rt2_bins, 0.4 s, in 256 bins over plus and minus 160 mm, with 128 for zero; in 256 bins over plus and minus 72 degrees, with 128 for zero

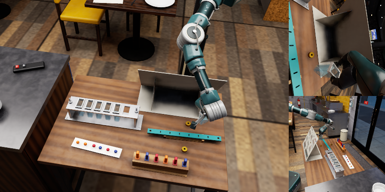R 325 -514 150, 15 48 -86, -96 29 0, 16, tips 15 25 124, 15 69 125, 7 44 64, -10 41 57, -22 41 52. Base. Camera 610 -1271 1099, -44 49 -75, 71 70 4

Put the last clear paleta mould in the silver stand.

0 130 99 154 128 128 193 252 128 128 128 128 128 128 128 128 128 128 129 127 128 128 128 128 128 128
